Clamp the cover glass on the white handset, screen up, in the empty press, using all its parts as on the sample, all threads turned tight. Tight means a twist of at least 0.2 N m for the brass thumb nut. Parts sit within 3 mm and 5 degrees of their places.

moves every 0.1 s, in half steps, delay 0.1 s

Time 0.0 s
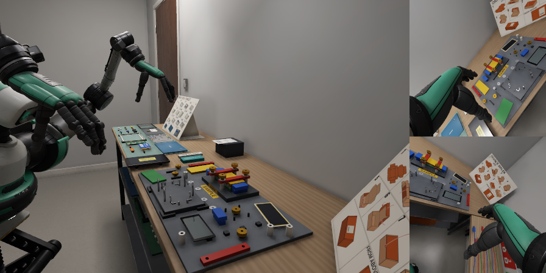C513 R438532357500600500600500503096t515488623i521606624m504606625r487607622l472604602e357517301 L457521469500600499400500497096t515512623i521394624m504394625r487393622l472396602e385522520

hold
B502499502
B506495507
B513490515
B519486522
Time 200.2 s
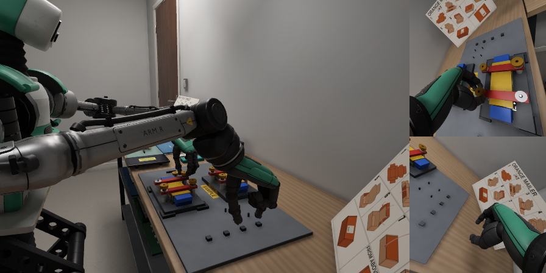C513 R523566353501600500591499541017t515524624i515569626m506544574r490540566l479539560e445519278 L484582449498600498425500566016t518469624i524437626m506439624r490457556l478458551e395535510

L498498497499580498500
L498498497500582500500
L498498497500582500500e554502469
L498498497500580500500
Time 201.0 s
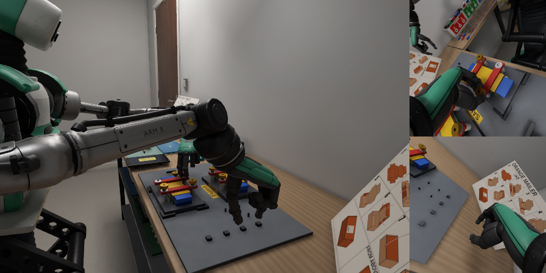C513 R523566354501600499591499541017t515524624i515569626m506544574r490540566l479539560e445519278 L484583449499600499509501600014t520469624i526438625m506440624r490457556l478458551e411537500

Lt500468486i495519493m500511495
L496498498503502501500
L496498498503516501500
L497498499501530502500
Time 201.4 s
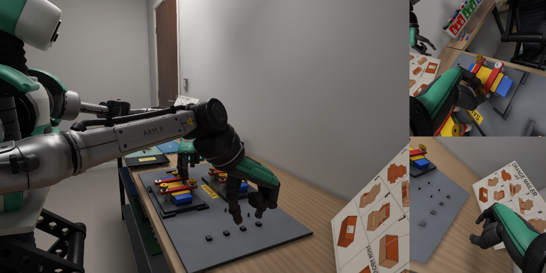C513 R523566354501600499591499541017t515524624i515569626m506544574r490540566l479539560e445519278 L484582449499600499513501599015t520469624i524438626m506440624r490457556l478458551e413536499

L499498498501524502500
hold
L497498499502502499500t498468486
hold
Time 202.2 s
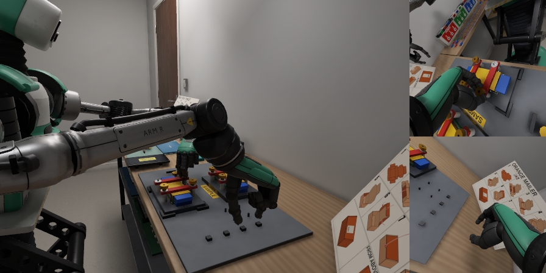C513 R523566353501600500591499541017t515524624i515569626m506544574r490540566l479539560e445519278 L484582449498600500522501598017t520471625i525437626m506439625r490457556l478458551e415536497

Lt500501500i500498500m500498500
Lt500501499i500498499m500498499
L498500501500492500500t499504499i500494499m500494499r500501501l500501501
L498500501500460500500t497508499i499492499m500489500r500501502e468498528
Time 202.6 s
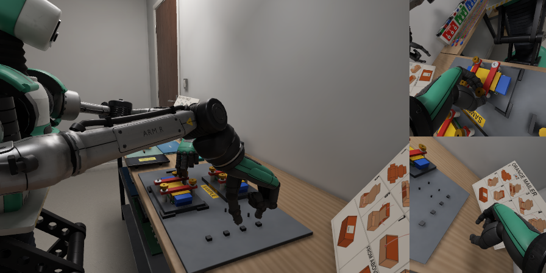C513 R523566353501600500591499541017t515524624i515569626m506544574r490540566l479539560e445519278 L484582449498600500520500598023t520473624i525434625m506436624r490457556l478458551e414536497

L498500501500422500500t496506500i499494500m500492501r500502506l501502505
L499500503500400500500r500501504l500501503
L499498503500396500500t498500501r500501507l501501506
L500498500499398498500e437484539
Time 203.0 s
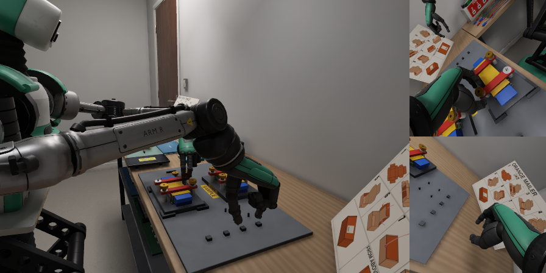C513 R522566354501600500591499541017t515524624i515569626m506544574r490540566l479539560e445519278 L484582449498600499457500590036t516479624i524428625m506428625r490459562l478460556e401536507

L499498498499400498500t499499500l501501504
L499498498499402498500r500500502
L500498500499402498500e484504505
L500500500498400501500
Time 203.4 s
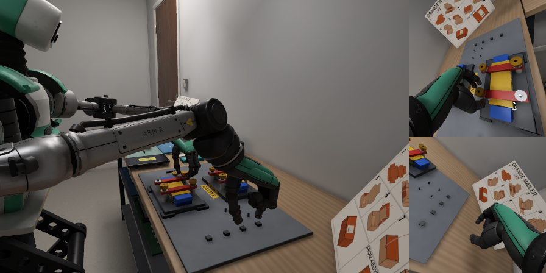C513 R522566353501600500591499541017t515524624i515569626m506544574r490540566l479539560e445519278 L483582449499600498409500541035t515478624i524428625m506428625r490459566l479461559e394534511

L502500499498396501500
L502500499500394500500
L502498499502392499500
L500500500503392501500e574518452
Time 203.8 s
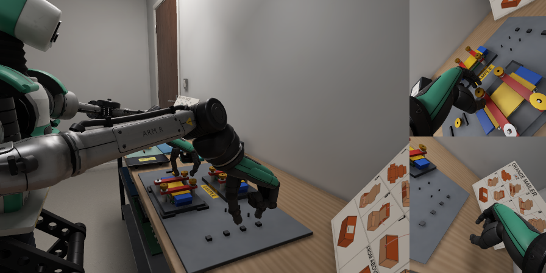C513 R522566353501600500591499541017t515524624i515569626m506544574r490540566l479539560e445519278 L483582449501600496405499467035t515478624i524428625m506428625r490459566l479461560e401538506

L498500501501392502500
L498500501501392502500e578508436
L499500498501392502500e579478437
L499498498502420503500e561464453
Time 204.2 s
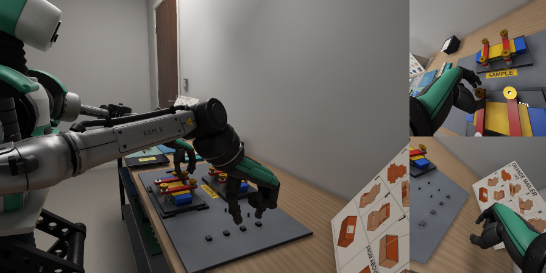C513 R522566353501600499591499541017t515524624i515569626m506544574r490540566l479539560e445519278 L484582449503600497463498407035t515478624i524428625m506428625r490459566l479461560e417539494

L498498501502462503500
hold
L498500501501498502500
hold
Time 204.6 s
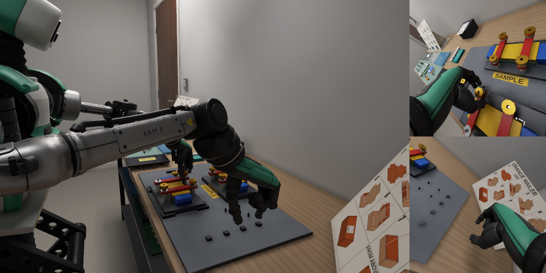C513 R522566353501600500591499541017t515524624i515569626m506544574r490540566l479539560e445519278 L483582449502600498471498404035t515478624i524428625m506428625r490459566l479461560e421536491

hold
L500498500501500502500t500499500
L500498500502498503500t500490498i500504499m500504499r500500499l500500499
L493498511t500498500i500502500m501502500r500501500l500499500e498482508
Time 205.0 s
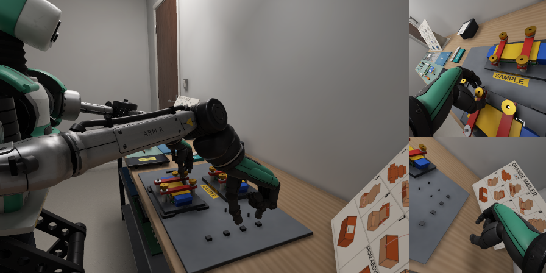C513 R522566353501600500591499541017t515524624i515569626m506544574r490540566l479539560e445519278 L484582449501600499472499404032t515476624i524429625m506429625r490459566l479461559e421536490

L484498528499502498500t500493499i500503500m500503500r500500499e480470530
L486498543498502497500t501483496i499508499m500508498r500500497l500499498e472466539
L498498548t502471491i499512497m499511496e477464532
L518498543t503474492i499508498m500508497r500500497l501500497e491464517
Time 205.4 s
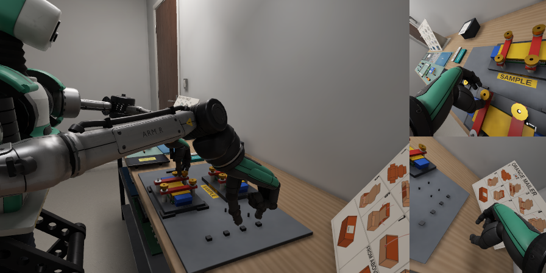C513 R522566353501600500591499541017t515524624i515569626m506544574r490540566l479539560e445519278 L481582456502600498471499404013t513465622i523437624m506437623r490460563l478460558e417529497

L534498526t502511503i501493502m500494503r500500502l500500501e504464500
L534502503m501491504r500500502e517476485
L531498482t499519505
L516500468r500500502l500500501
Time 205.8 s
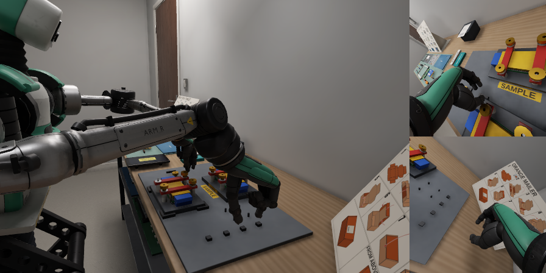C513 R523566353501600500591499541017t515524624i515569626m506544574r490540566l479539560e445519278 L488582458502600498472499404026t515472624i524431626m506432625r490460565l478460558e420524494

L500498461t500504500m500499500e520494479
L481500463t499506501e512482488
L466500474t497506501i500501500m500501500l501501501e502474499
L466500481t496500501i500506500m500505500e498476504
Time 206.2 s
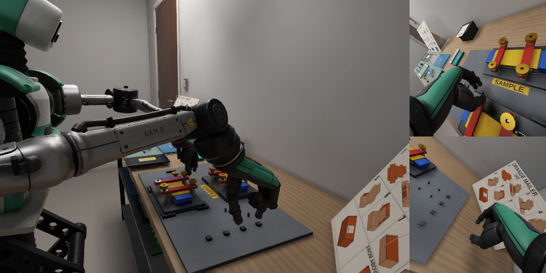C513 R523566353501600500591499541017t515524624i515569626m506544574r490540566l479539560e445519278 L487582451503600498472499404024t522470623i524431626m506431625r490460566l479460559e423521492

L475502485e502482499
L485502490t493501501i500506500m500505500e502490499
Lt497501500i500506500m500505500
Li500506500m500505500
